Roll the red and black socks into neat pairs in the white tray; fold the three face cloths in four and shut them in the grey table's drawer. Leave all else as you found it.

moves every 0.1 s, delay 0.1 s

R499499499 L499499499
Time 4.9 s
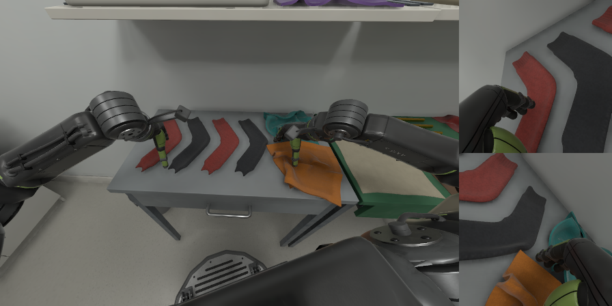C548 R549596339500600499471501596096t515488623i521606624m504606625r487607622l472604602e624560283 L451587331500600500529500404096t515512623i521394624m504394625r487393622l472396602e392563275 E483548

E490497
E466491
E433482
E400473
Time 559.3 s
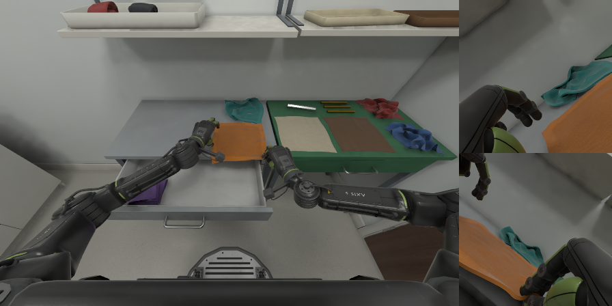C550 R538621347482574564479433572000t513540625i524549625m506552626r490543556l478542551e621577274 L485613369516579560479562424062t515494625i524417625m506417625r490460566l478461559e406601282 E500550

L499497484t500493500i500502500m500502500r500500499
L500498483501500500500t500499500i500497500m500497500r500500501e494502493
L500498483502500500500i500498500r500500501e495502493
L500499483t500502500i500497500e495503492
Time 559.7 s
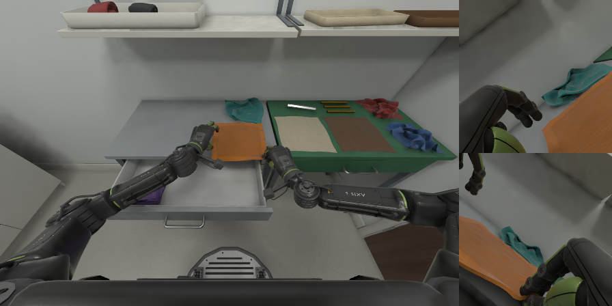C549 R538621347482574564479433572000t513540625i524549625m506552626r490543556l478542551e621577274 L485612363516578561480563425058t515490625i524417625m506417625r490460566l478461559e404603278 E500550

L499499483501500500500
L499499483501500499500
L500500483501500499500
L500501484502500500500t500501500i500499500m500499500
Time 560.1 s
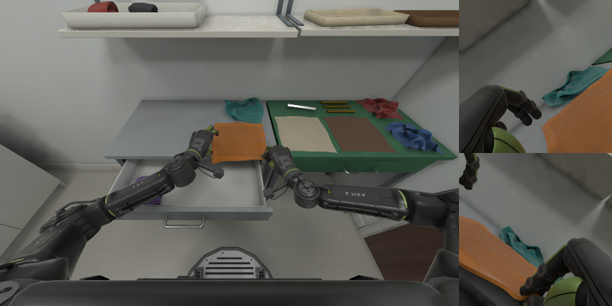C549 R538621347482574564479433572000t513540625i524549625m506552626r490543556l478542551e621577274 L485612356517576562480565426062t515491625i524415625m506415625r490460566l478461559e402604274 E500550

L499503484
L499505484501500500500
L500507485501500499500
L500508486501500499500
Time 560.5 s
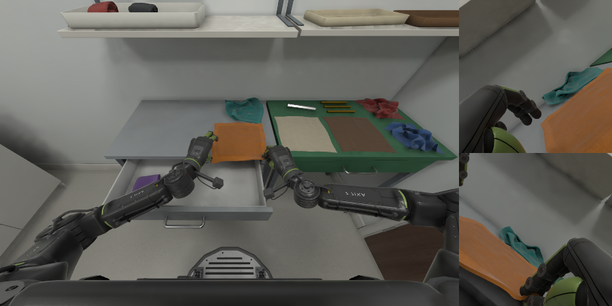C549 R538621347482574564479433572000t513540625i524549625m506552626r490543556l478542551e621577274 L484614349517575564480566427063t515492625i524414625m506414625r490460566l478461559e401607269 E500550

L500505491501500500500
hold
hold
hold
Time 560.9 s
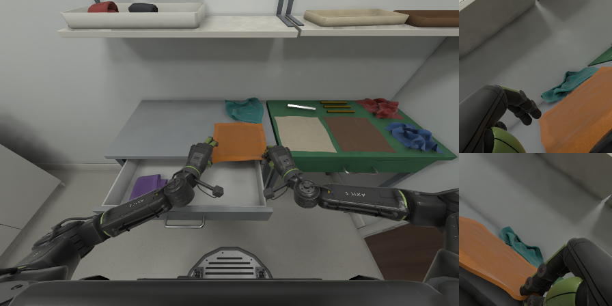C549 R538621347482574564479433572000t513540625i524549625m506552626r490543556l478542551e621577274 L485616346517574564481567428063t515492625i524414625m506414625r490460566l478461559e401608267 E500550

L501503500501500500500t500502500i500499500m500499500e499500499
L502508500503501499500t500503500i500498500m500498500e500502496
L502511499503501499500m500498500
L502511499503501499500t500502500i500498500m500498500
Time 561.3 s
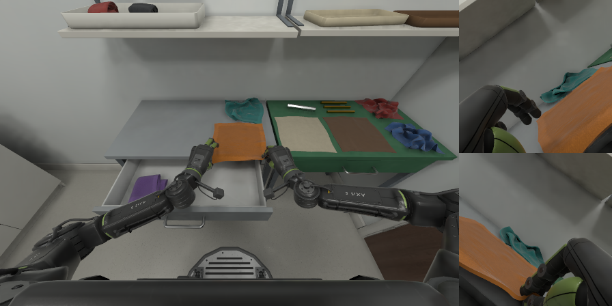C549 R538621347482574564479433572000t513540625i524549625m506552626r490543556l478542551e621577274 L485619347518572566481569430067t515494625i524412625m506412625r490460566l478461559e401609266 E500550

L503511500503501499500
L502511501503501499500t500502500i500498500m500498500
L502510501
L503509501502500499500
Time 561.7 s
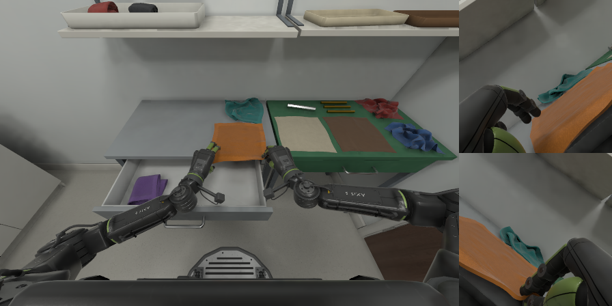C549 R538621347482574564479433572000t513540625i524549625m506552626r490543556l478542551e621577274 L487624347520570569481572433071t515496625i524410625m506410625r490460566l478461559e403612263 E500550

L503509503503500499500
L503509504
L501506507502500500500
L501503509
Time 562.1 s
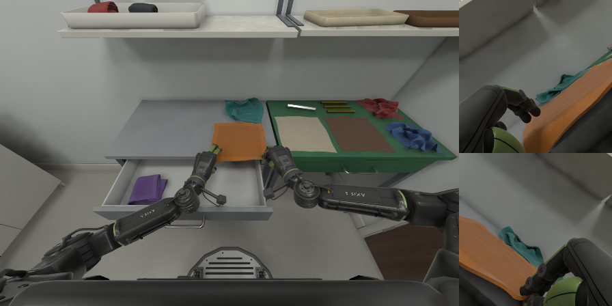C549 R538621347482574564479433572000t513540625i524549625m506552626r490543556l478542551e621577274 L488628350521567571481574436071t515496625i524410625m506410625r490460566l478461559e406614262 E500550

L501501510
L500499511m500501500
L500498510t500496500i500502500m500503500r500500499e502497509
L500498509t500497500i500503500e502497509
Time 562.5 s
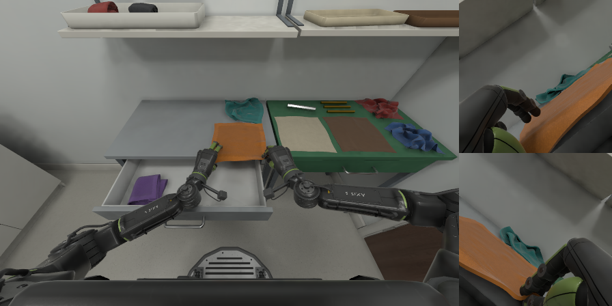C549 R538621347482574564479433572000t513540625i524549625m506552626r490543556l478542551e621577274 L488628355521567571481574436068t515495625i524411625m506412625r490460566l478461559e407614264 E500550

L500498505t500497500i500502500
L499497500499500500500t500497500i500504500m500503500
L499496498t500498500i500501500m500502500
L499496498t500493500i500504500m500504500r500499498l501500498
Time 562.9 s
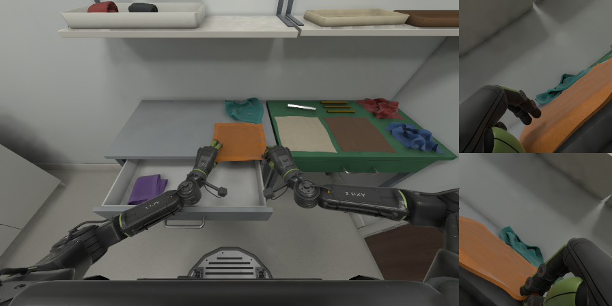C549 R538621347482574564479433572000t513540625i524549625m506552626r490543556l478542551e621577274 L488627355521568571481574435063t515492625i524414625m506415625r490460566l478461559e407613266 E500550

L499496498t500501500i500501500m500501500r500500501l501500501
L499496498499500500500t500496500i500503500m500503500r500499500l501500500
L499496498t500497500i500504500m500504500r500500501l500500501
L499496497499500501500i500502500m500502500
